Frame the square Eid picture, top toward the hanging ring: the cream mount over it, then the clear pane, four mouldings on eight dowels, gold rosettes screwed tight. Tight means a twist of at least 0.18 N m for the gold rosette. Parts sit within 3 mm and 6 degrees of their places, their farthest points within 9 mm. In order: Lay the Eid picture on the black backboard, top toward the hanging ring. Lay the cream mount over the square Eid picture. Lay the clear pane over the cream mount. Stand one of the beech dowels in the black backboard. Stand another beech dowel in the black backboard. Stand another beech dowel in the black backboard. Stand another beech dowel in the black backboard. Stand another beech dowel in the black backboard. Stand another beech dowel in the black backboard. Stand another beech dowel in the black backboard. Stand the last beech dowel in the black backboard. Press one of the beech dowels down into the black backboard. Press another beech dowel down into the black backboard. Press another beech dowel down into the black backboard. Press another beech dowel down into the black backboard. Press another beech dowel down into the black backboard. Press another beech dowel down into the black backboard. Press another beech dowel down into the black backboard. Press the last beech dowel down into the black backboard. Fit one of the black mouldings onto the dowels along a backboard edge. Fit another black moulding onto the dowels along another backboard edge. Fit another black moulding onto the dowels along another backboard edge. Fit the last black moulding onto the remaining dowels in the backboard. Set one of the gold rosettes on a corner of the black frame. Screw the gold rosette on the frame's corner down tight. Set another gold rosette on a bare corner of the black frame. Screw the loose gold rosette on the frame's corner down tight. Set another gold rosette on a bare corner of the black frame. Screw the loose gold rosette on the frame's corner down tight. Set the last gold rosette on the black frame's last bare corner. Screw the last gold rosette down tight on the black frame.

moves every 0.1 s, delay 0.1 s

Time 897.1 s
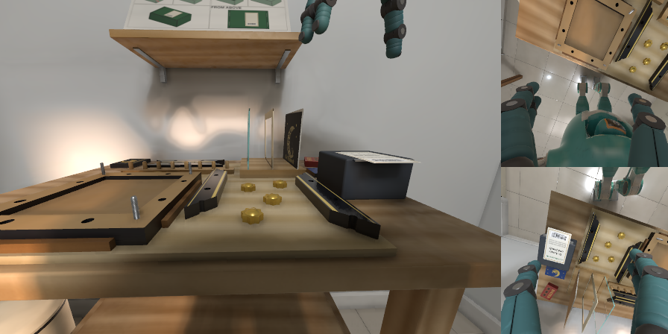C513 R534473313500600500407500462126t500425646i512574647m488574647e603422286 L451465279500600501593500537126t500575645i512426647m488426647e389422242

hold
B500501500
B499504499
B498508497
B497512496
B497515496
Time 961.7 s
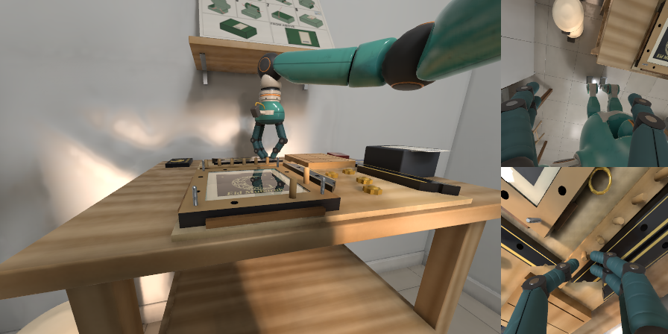C513 R513522377501600500416500554016t500483646i512516647m488516647e569474329 L429466270499600501593500537126t500575645i512426647m488426647e376429224

hold
hold
R501500500
hold
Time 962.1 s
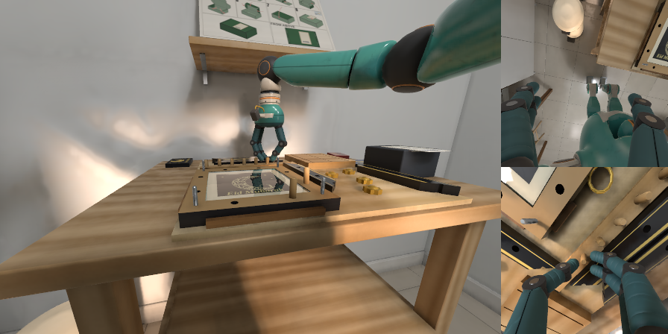C513 R512523377501600501416500554016t500483646i512516647m488516647e569474329 L429466270499600501593500537126t500575645i512426647m488426647e376429224

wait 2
R501501500t500505500i500494500m500495500
R502502500
R502502500t500505500i500494500m500495500
Rt500505500i500494500m500495500
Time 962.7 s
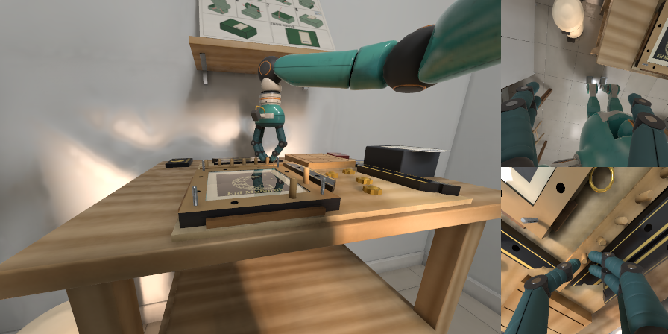C513 R513523377500600501416500554009t500487646i512513647m488513647e569474329 L429466270499600501593500537126t500575645i512426647m488426647e376429224

Rt500505500i500494500m500495500
Rt500500499i500499499m500495500
Rt500499500m500495500
Rt500504499i500494498m500499500
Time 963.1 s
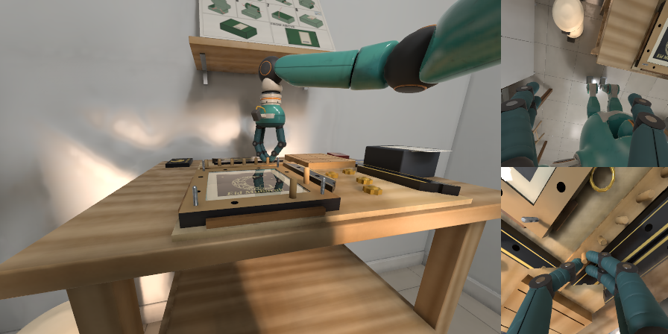C513 R513523377500600501416500554003t500489646i512510648m488508647e569474329 L429466270499600501593500537126t500575645i512426647m488426647e376429224

Rt500509497i500492498m500499499
R500501500499500500500t500508497i500493498m500499498
hold
Rt500505498i500492497
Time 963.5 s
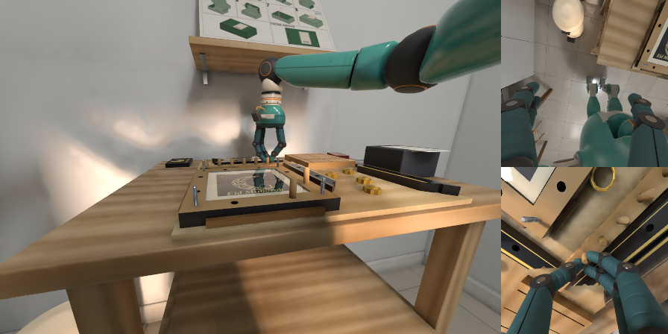C513 R513524377500600500416500554000t500491645i512511648m488505646e569474329 L429466270499600501593500537126t500575645i512426647m488426647e376429224

R500499500
R500493500
R500484500
R501473498
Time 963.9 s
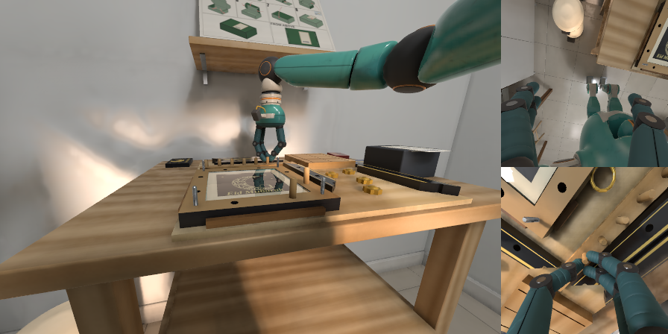C513 R513523377501600500416500554000t500492645i512511648m488505645e569474329 L429466270499600501593500537126t500575645i512426647m488426647e376429224

R502467491
R506475472500500502500e524488494
R511487453500500503500
R514495444500500503500
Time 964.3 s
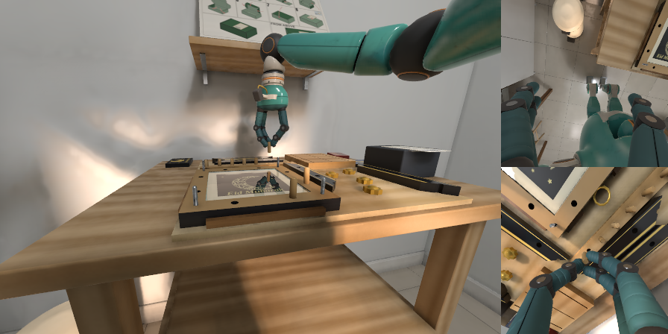C513 R514511371499600500416499554000t500492645i512511648m488505645e573469328 L429466270500600501593500537126t500575645i512426647m488426647e376429224

R514499444
R511505454499500502500
R507511467
R504515483
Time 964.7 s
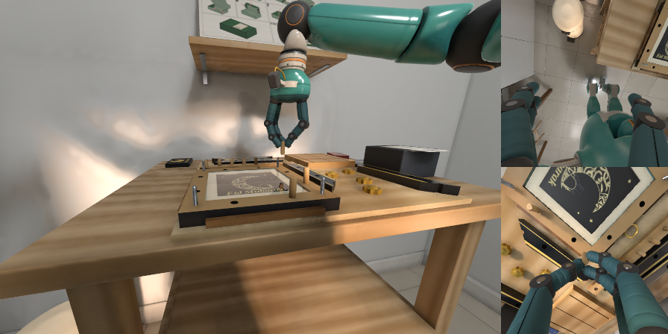C513 R519510349495600501416495554000t500492645i512511648m488505645e590468322 L429466270500600501593500537126t500575645i512426647m488426647e376429224

R501515494
R500510499
hold
hold
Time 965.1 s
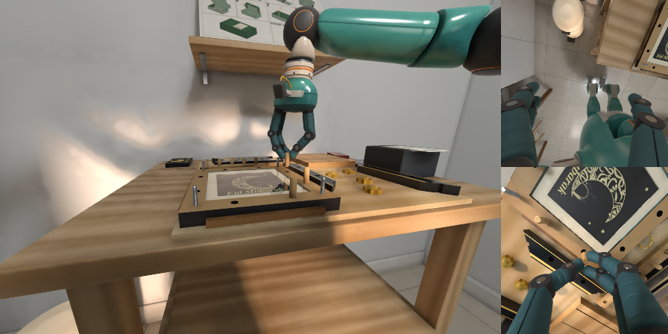C513 R520516344495600500416496554000t500492645i512511648m488505645e593470320 L429466270500600501593500537126t500575645i512426647m488426647e376429224

hold
hold
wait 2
R501502500501500502500
R502503500501500503500
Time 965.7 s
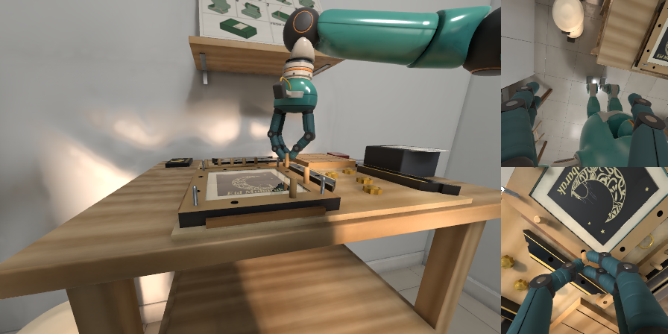C513 R520516344494600500416495554000t500492645i512511648m488505645e593470320 L429466270499600501593500537126t500575645i512426647m488426647e376429224

R503505500
R501506500
R500506500
R499505500
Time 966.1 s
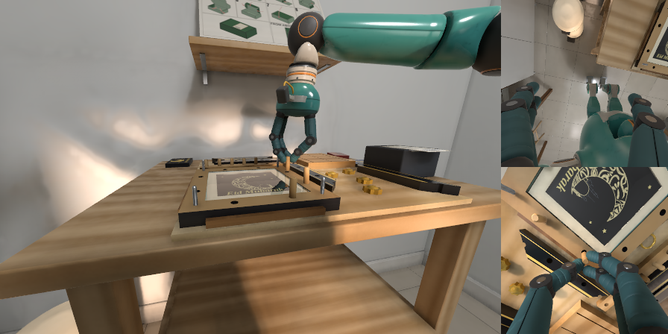C513 R521518344492600501416493554000t500492645i512511648m488505645e595470319 L429466270499600501593500537126t500575645i512426647m488426647e376429224

R500504500t500504498i500491496
R500503500
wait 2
Rt500502499i500495498
R500500500t500500501i500500501
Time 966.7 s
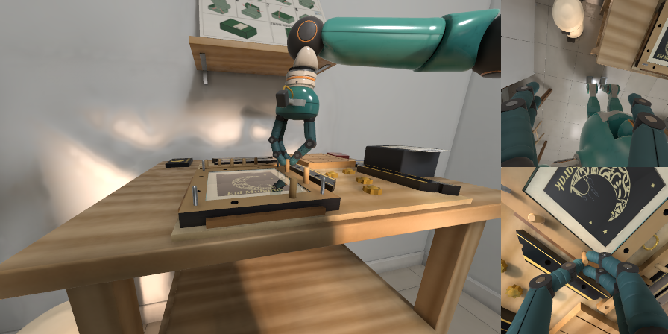C513 R521519344492600501416493554000t500492645i512511648m488505645e595471319 L429466270499600501593500537126t500575645i512426647m488426647e376429224

R500498500t500498500i500502500m500502500
R500496500t500497500i500503500m500503500
R500491500t500496499i500503499m500505500
R499486502t500494500i500505499m500507501
R493484513500500499500i500503499m500507501e488495507
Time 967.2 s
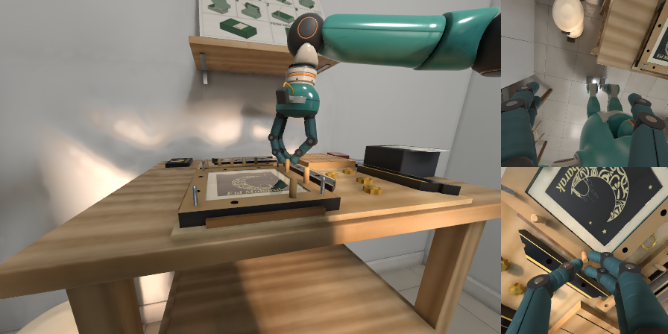C513 R521517344492600501416493554005t500489645i512514648m488507645e595470319 L429466270499600501593500537126t500575645i512426647m488426647e376429224

R485486526500500498500m500506501e474497514
R476492540500500497500t500498500m500504501e460501519
R471498549500500496500
R471502550499500496500
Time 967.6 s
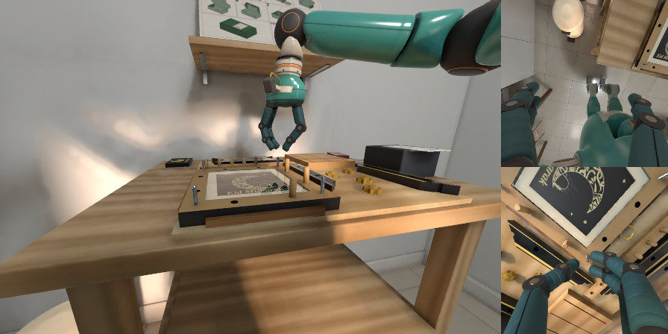C513 R515512355495600501416495554015t500484645i512516647m488514646e584469324 L429465270499600501593500537126t500575645i512426647m488426647e376429224

R473506546500500497500
R482515532501500498500
R491524516
R497525506501500499500i500499500
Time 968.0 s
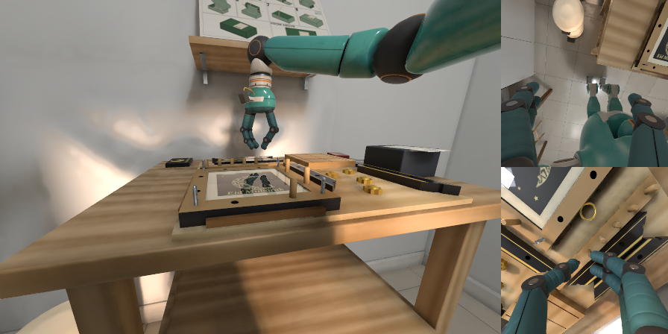C513 R504515373500600499416500554016t500483645i512517647m488515646e563471330 L429466270499600501593500537126t500575645i512426647m488426647e376429224

R500520502
R500511501
R500503500
hold
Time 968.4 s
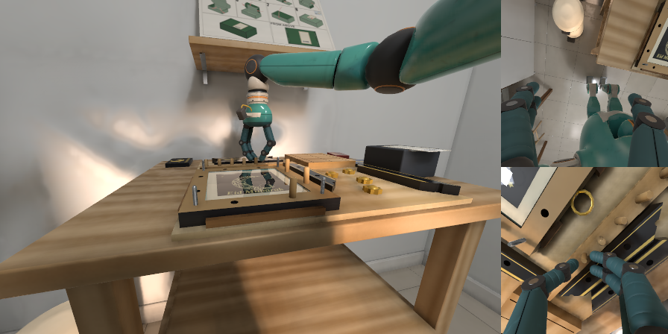C513 R504523375501600500416501554015t500483645i512516647m488515646e562474330 L429465270499600501593500537126t500575645i512426647m488426647e376429224

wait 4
R500501500t500504501i500495500m500496501
R501502500
Rt500505500i500494500m500495500
R501502500t500506500i500494500m500494500
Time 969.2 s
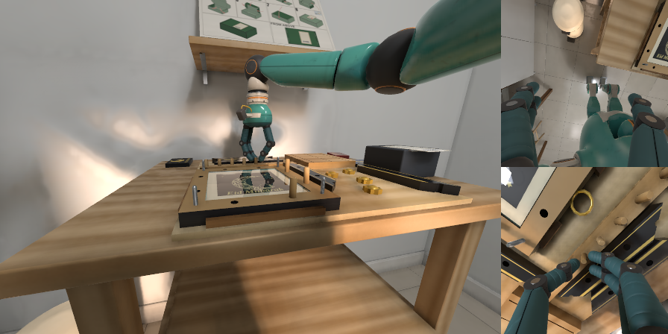C513 R504523375501600500416500554011t500485646i512513647m488513647e562474330 L429465270499600501593500537126t500575645i512426647m488426647e376429224

R500502500500500500500t500506500i500494500m500494500
Rt500501500i500499500m500495500
R501502500t500502499i500497499m500499500
Rt500506497i500494497m500499499
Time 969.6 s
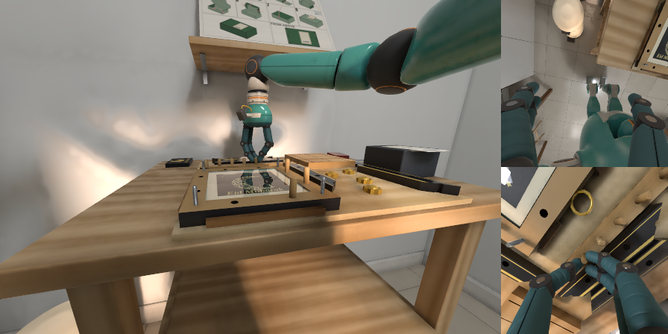C513 R504523375501600501416500554002t500489647i512510648m488508647e562475330 L429465270499600501593500537126t500575645i512426647m488426647e376429224

Rt500508497i500493497m500498498
hold
R500499500t500506498i500492497m500498499
R500491500t500505498i500493497
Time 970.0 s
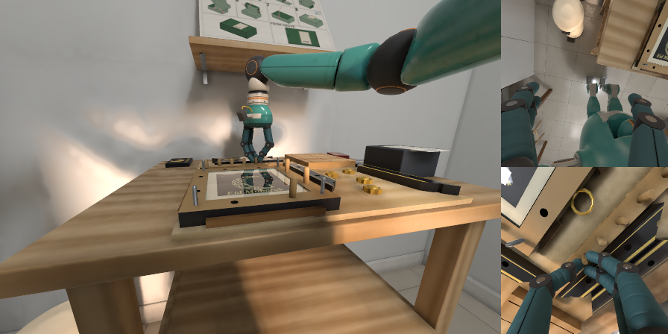C513 R504524375501600500416500554000t500491645i512510648m488505645e562475330 L429465270499600501593500537126t500575645i512426647m488426647e376429224

R500481499
R499470493
R497466483e506482499
R495476463500500501500e515489498
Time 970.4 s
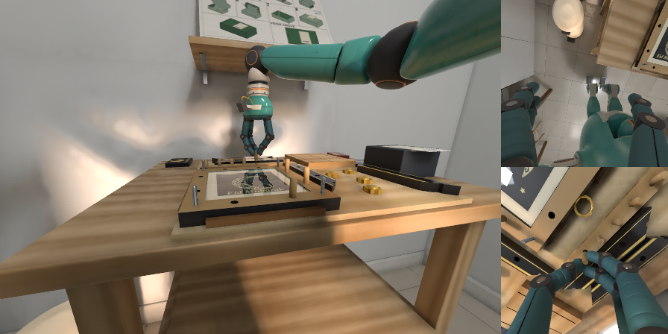C513 R504516374501600500416500554000t500491646i512510648m488504645e562471330 L429465270499600501593500537126t500575645i512426647m488426647e376429224

R492491443e525492495
R492499433500500502500e524492495
R491500431499500502500
R491500431
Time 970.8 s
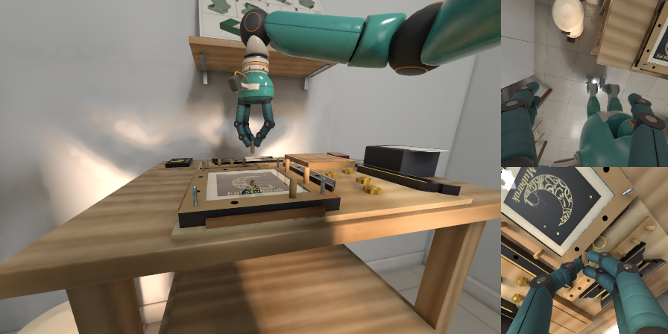C513 R500510352498600501416498554000t500491645i512510648m488504645e571467328 L429466270500600501593500537126t500575645i512426647m488426647e376429224

R490500431499500502500
R490500431499500502500
R491501434t500504498i500491497
R493504444498500501500
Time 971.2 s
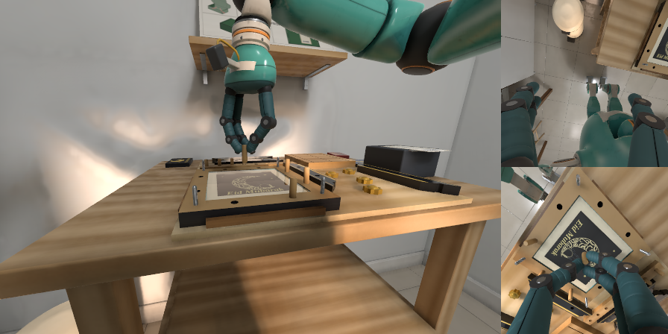C513 R496509322496600501416496554000t500491645i512510648m488504645e571467328 L429465270500600501593500537126t500575645i512426647m488426647e376429224

R494508458
R496513477499500501500
R498516492e498505500
R500511499
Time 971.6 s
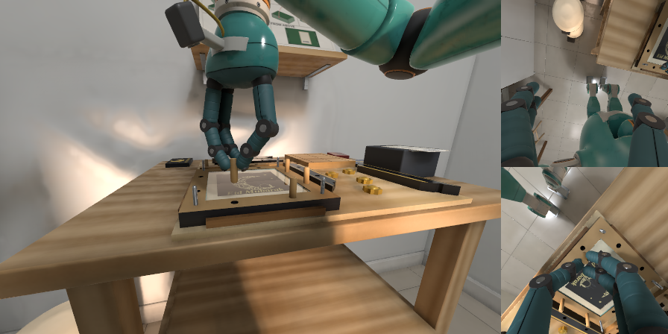C513 R494512303494600500416495554000t500491645i512510648m488504645e566469329 L429465270500600501593500537126t500575645i512426647m488426647e376429224

R500504500
hold
hold
hold
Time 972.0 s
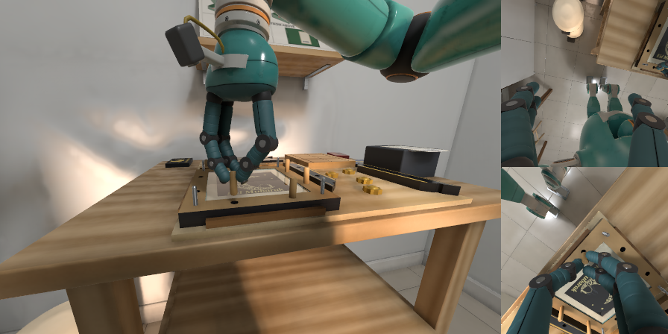C513 R494515303494600500416495554000t500491645i512510648m488504645e566470329 L429466270499600501593500537126t500575645i512426647m488426647e376429224

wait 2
R500501499503500500500
R501503498505500500500
R500505498
R500506499
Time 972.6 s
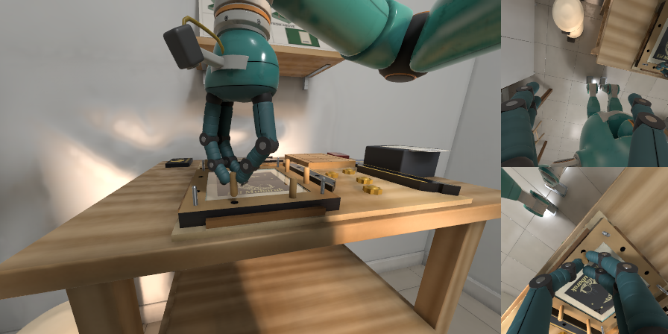C513 R494516303494600503416493553000t500491645i512510648m488504645e566470329 L429466270499600501593500537126t500575645i512426647m488426647e376429224

R500505500
R500504500
R500504500
R500504500
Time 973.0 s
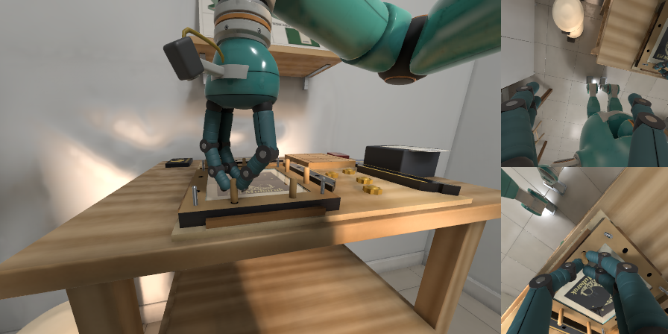C513 R494518303494600504416493553000t500491645i512510648m488504645e565471329 L429466270499600501593500537126t500575645i512426647m488426647e376429224

hold
hold
R500500500t500502499i500493497
R500499500t500501500i500498499
R500498500t500499500i500501500m500501500
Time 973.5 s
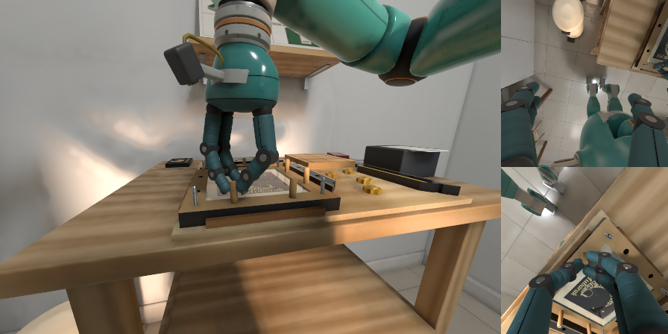C513 R494519302494600504416493553000t500491645i512510648m488504645e566471329 L429466270499600501593500537126t500575645i512426647m488426647e376429224

R500496500t500498500i500502500m500503500
R500490501t500497500i500503500m500504500
R500484504t500496499i500504499m500505500
R500484518t500495500i500505499m500508501
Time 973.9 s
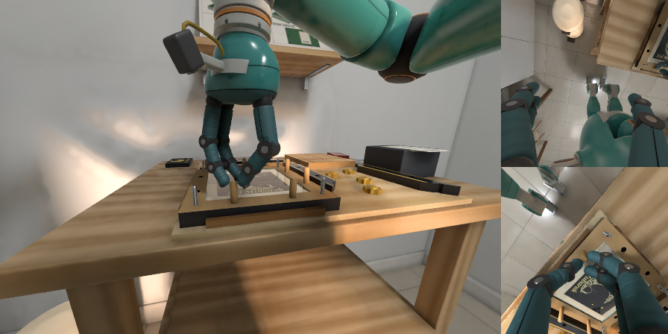C513 R494516303494600504416493553005t500488645i512513648m488507645e565470329 L429466270499600501593500537126t500575645i512426647m488426647e376429224

R500488536500500499500t500496500i500503499
R500494552499500499500m500506501
R500498562499500499500t500498500m500503501
R501500566499500498500m500502501
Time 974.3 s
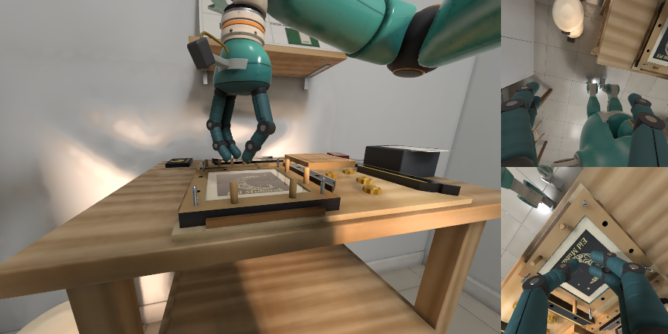C513 R494512321495600503416494553014t500484645i512516647m488514646e569468329 L429466270499600501593500537126t500575645i512426647m488426647e376429224

R500501567499500498500
R500501567
R500501566500500499500e483496503
R500501564500500498500e474494504
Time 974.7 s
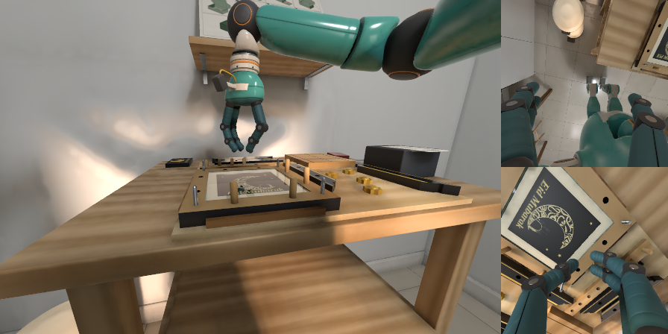C513 R495512350498600501416498554016t500483645i512516647m488516647e567469329 L429466270499600501593500537126t500575645i512426647m488426647e376429224

R499503560500500498500e470496503
R499513543
R499524524
R499526509
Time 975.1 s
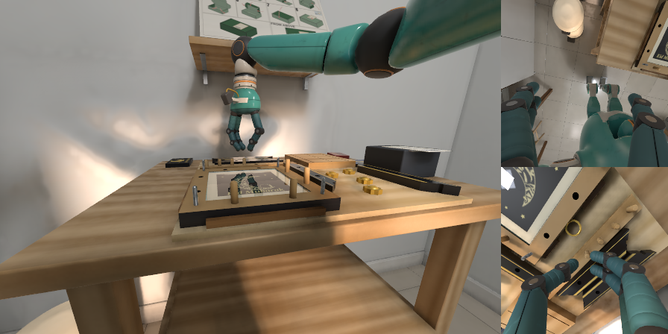C513 R495516372500600499416501554016t500483645i512516647m488516647e556468330 L429466270499600501593500537126t500575645i512426647m488426647e376429224

R500520503
R500511500
hold
hold
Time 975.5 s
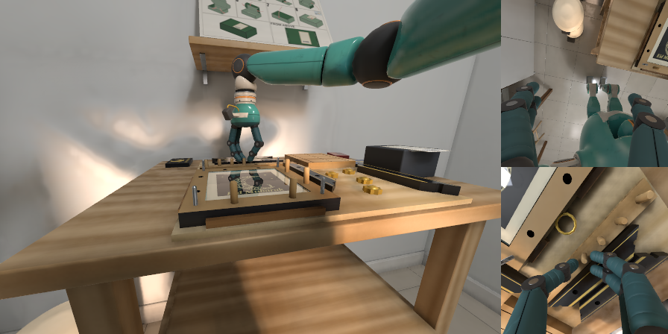C513 R495523373500600500416500553016t500483645i512516647m488516647e556472330 L429466270499600501593500537126t500575645i512426647m488426647e376429224

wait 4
R500501500t500504500i500494500m500495500
R501502501
Rt500504500i500494500m500495500
R501502500t500504500i500494500m500495500
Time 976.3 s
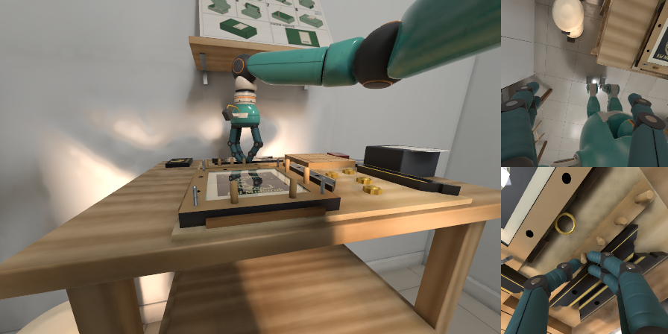C513 R495523373500600501415500553009t500486645i512512647m488512647e556472330 L429466270499600501593500537126t500575645i512426647m488426647e376429224

Rt500504500i500494500m500495500
Rt500504500i500497499m500495500
Rt500499500i500499499m500495500
Rt500502499i500495498m500499499
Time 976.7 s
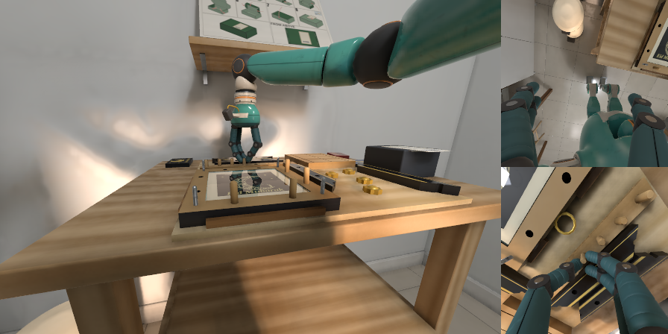C513 R495523373500600501416500553003t500489646i512509648m488507647e556472330 L429466270499600501593500537126t500575645i512426647m488426647e376429224

Rt500506497i500492497m500499498
Rt500504498i500494498m500500499
R500499500t500503499i500496499m500501500
R500492500
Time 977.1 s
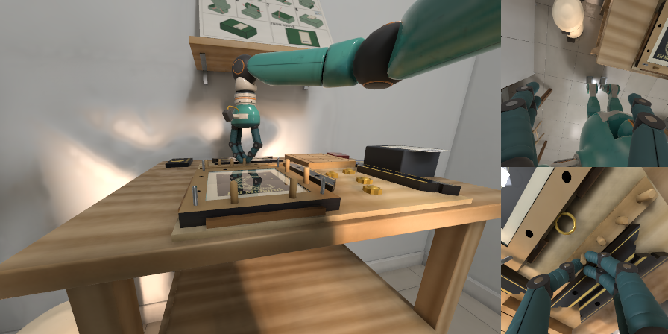C513 R495524373500600500416500554001t500489645i512509647m488505645e556472330 L429466270499600501593500537126t500575645i512426647m488426647e376429224

R500483499i500495498
R501472497
R505466491500500501500
R513475475500500502500
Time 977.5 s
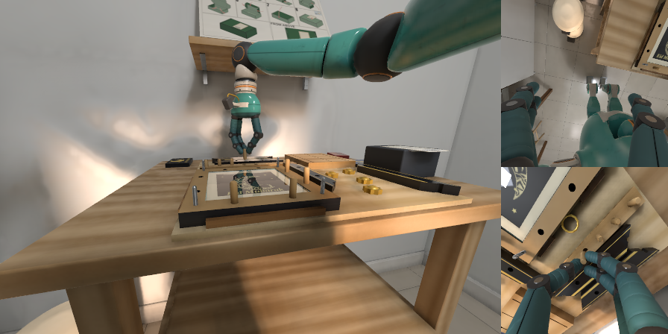C513 R495515372500600501416500554002t500489645i512509647m488506645e556469330 L429466270499600501593500537126t500575645i512426647m488426647e376429224

R522489459500500503500e546496494
R522501460499500503500
R516509469499500503500t500503499
R508515483t500504498m500499500
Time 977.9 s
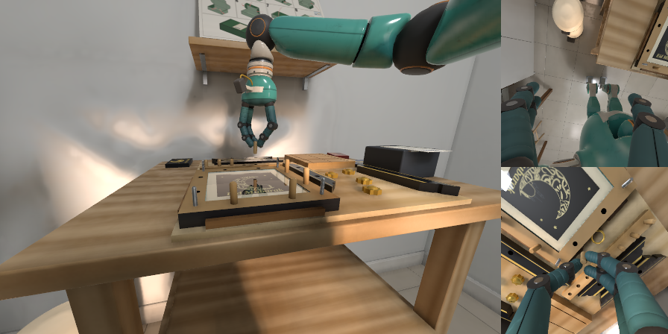C513 R503511357496600501416496554002t500489645i512509647m488506645e571467328 L429466270499600501593500537126t500575645i512426647m488426647e376429224

R503515495i500494498
R500510500
hold
Rt500504499
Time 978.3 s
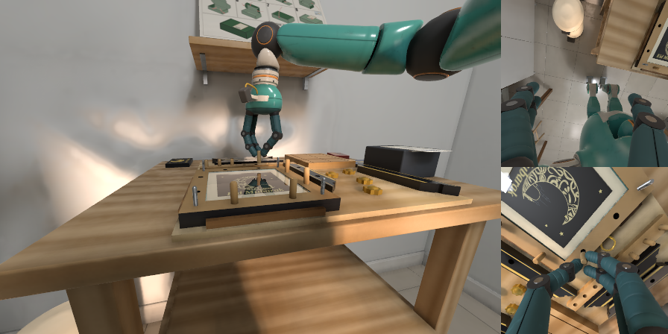C513 R505516354495600500416495554001t500489645i512509647m488505645e576470327 L429466270500600501593500537126t500575645i512426647m488426647e376429224

hold
hold
Ri500493497
hold
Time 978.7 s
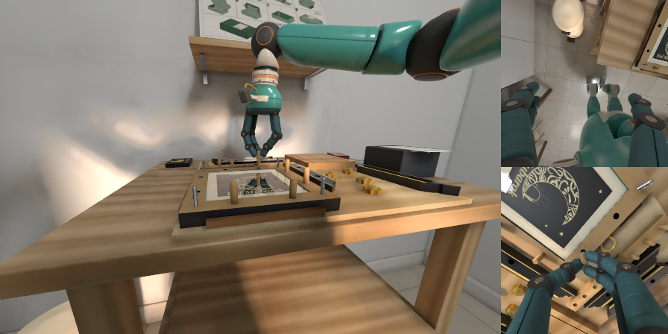C513 R505516354495600500416496554001t500490645i512509647m488505645e576470327 L429466270499600501593500537126t500575645i512426647m488426647e376429224

hold
R501502500500500501500
R501503500500500502500
R501505500
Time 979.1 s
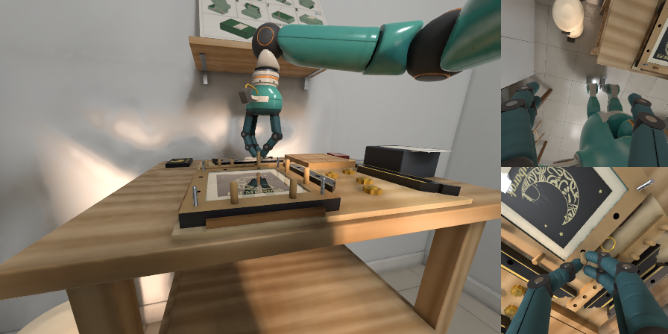C513 R505516354494600500416495554001t500489645i512509647m488505645e576470327 L429466270499600501593500537126t500575645i512426647m488426647e376429224

R500506500
R500506500
R500505500
R500504500
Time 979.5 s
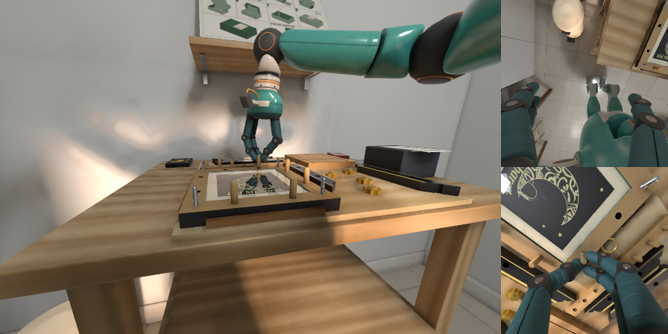C513 R505519354493600500416494554001t500489645i512509647m488505645e577471327 L429466270499600501593500537126t500575645i512426647m488426647e376429224

R500503500
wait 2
Rt500502499i500497499
R500500500t500501500i500500501
R500498500t500498500i500501500m500502500
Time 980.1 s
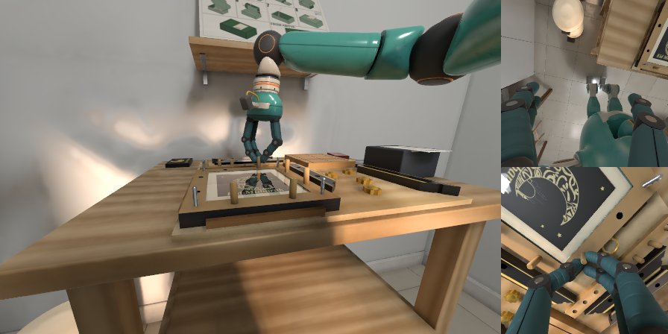C513 R505520354493600500416494553001t500489645i512509647m488505645e577472327 L429466270499600501593500537126t500575645i512426647m488426647e376429224

R500496500t500497500i500502499m500503500
R500490500t500496500i500503499m500505500
R498484502t500494500i500507499m500507500
R487484512500500499500t500497500i500505500m500507501
